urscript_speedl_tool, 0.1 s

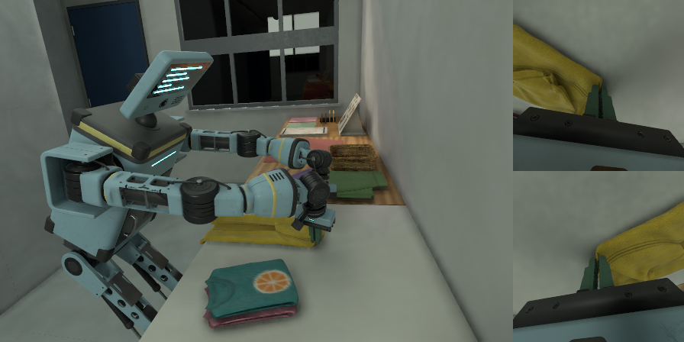R 147 531 887, 7 95 30, -86 -9 49, 5. L 184 532 1025, -7 95 -30, 99 10 9, 3. Base. Camera 556, -2 31 95, 100 7 0

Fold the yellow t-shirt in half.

speedl(in_tool([-0.010, 0.022, -0.043, -0.01, 0.00, -0.06]), a=5) # right
rq_move(252) # right
speedl(in_tool([-0.008, -0.022, -0.041, -0.03, 0.01, 0.08]), a=5) # left
rq_move(250) # left
set_base([0.000, 0.000, 0.00])
